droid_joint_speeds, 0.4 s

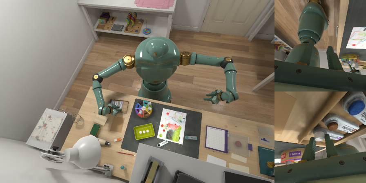R joints 90 69 -89 86 -95 110 -149, 449 -364 795, -37 49 -79, -80 -60 0, 23. L joints 134 75 -118 92 -96 128 -155, 428 394 935, -36 -45 -82, 79 -61 0, 34. Torso joints 190. Base. Camera 928 -88 2060, -46 -7 -89, 1 100 -9

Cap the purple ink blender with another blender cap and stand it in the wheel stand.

[0.11, 0.04, 0.03, 0.09, -0.05, 0.14, 0.08, 1.00, 0.01, 0.01, 0.00, 0.01, -0.01, 0.01, -0.01, 0.69, 0.000, 0.000, 0.000, 0.000]
